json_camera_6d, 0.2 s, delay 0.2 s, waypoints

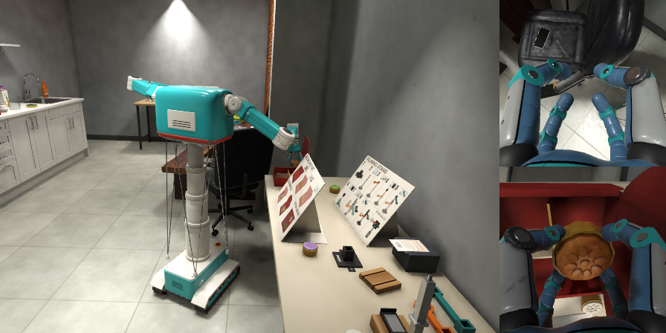R 283 -26 1928, 10 94 34, 71 17 -68, 52, tips 0 -32 123, 33 0 122, 0 34 123, -33 0 123. L -397 -406 2322, 53 55 64, 85 -36 -39, 35, tips 0 24 123, 24 0 123, 0 -24 123, -24 0 123. Base. Camera 700, 3 -95 -32
{"right": {"position": [0.283, -0.026, 1.928], "rotation": [0.698, -0.308, 0.647, 0.709, 0.170, -0.684], "gripper": 0.052, "thumb": [0.000, -0.032, 0.123], "index": [0.033, 0.000, 0.122], "middle": [0.000, 0.034, 0.123], "ring": [-0.033, 0.000, 0.123]}, "left": {"position": [-0.397, -0.406, 2.322], "rotation": [-0.019, -0.749, 0.662, 0.848, -0.363, -0.387], "gripper": 0.035, "thumb": [0.000, 0.024, 0.123], "index": [0.024, 0.000, 0.123], "middle": [0.000, -0.024, 0.123], "ring": [-0.024, 0.000, 0.123]}, "base": [0.000, 0.000, 0.000]}

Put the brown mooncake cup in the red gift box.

{"right": {"position": [0.287, 0.000, 1.935], "rotation": [0.698, -0.308, 0.647, 0.709, 0.170, -0.684], "gripper": 0.038, "thumb": [0.000, -0.010, 0.114], "index": [0.007, -0.001, 0.111], "middle": [-0.006, 0.005, 0.112], "ring": [-0.002, -0.001, 0.110]}, "left": {"position": [-0.397, -0.407, 2.322], "rotation": [-0.018, -0.750, 0.662, 0.849, -0.361, -0.387], "gripper": 0.034, "thumb": [0.000, 0.024, 0.124], "index": [0.024, 0.000, 0.123], "middle": [0.000, -0.024, 0.123], "ring": [-0.024, 0.000, 0.123]}, "base": [0.000, 0.000, 0.000]}
